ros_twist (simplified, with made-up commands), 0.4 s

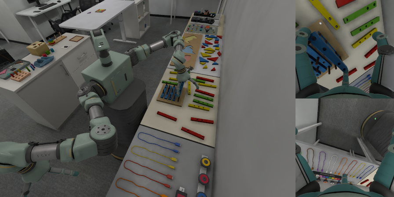R 164 -587 197, 0 0 -100, 0 100 0, 142, tips 0 -108 127, 96 55 129, -96 55 129. L 475 262 109, 34 5 -94, 93 14 35, 142, tips 0 81 146, 82 -42 141, -79 -40 142. Base. Camera 621 -488 838, -36 55 -75, 87 49 -5

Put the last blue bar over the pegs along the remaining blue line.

right_twist: {linear: {x: 0.000, y: 0.000, z: 0.000}, angular: {x: 0.00, y: 0.00, z: 0.00}}
right_gripper: {position: 0.142}
right_thumb: {thumb_x: 0.000, thumb_y: 0.000, thumb_z: 0.000}
right_index: {index_x: 0.000, index_y: 0.000, index_z: 0.000}
right_middle: {middle_x: 0.000, middle_y: 0.000, middle_z: 0.000}
left_twist: {linear: {x: 0.002, y: -0.002, z: -0.059}, angular: {x: -0.01, y: 0.01, z: 0.00}}
left_gripper: {position: 0.142}
left_thumb: {thumb_x: 0.000, thumb_y: 0.000, thumb_z: 0.000}
left_index: {index_x: 0.000, index_y: 0.000, index_z: 0.000}
left_middle: {middle_x: 0.000, middle_y: 0.000, middle_z: 0.000}
cmd_vel: {linear: {x: 0.000, y: 0.000}, angular: {z: 0.000}}
